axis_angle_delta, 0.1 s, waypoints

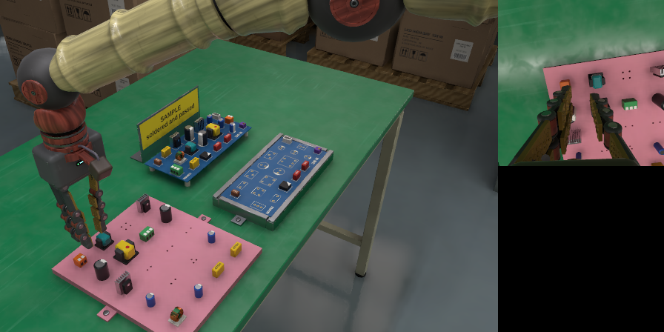R 761 416 85, 0 -1 -100, 8 -100 1, 26. Camera 169 679 659, 53 -60 -60, -74 -67 1

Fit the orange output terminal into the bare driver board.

position: 0.8 1.4 -0.5; rotation: -0.05 0.07 1.00 2.5
